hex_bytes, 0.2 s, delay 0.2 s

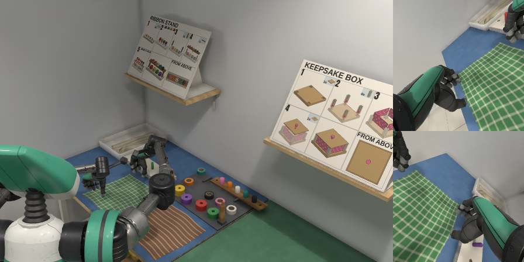R -249 1090 1638, -3 100 -2, -72 -1 70, 42, tips 15 18 124, 21 76 125, 4 75 125, -13 75 122, -28 78 109. L -401 1088 1499, 0 100 7, 60 6 -80, 42, tips 15 -18 125, 21 -75 125, 4 -75 126, -13 -76 122, -27 -78 109. Base. Camera 1165, 0 47 88, 100 -1 0

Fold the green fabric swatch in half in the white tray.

7D17CC8D48008008008E98008008008008008008008008008008008008008008007FA82D8D98008008008FF800800800800800800800800800800800800800800800800800800
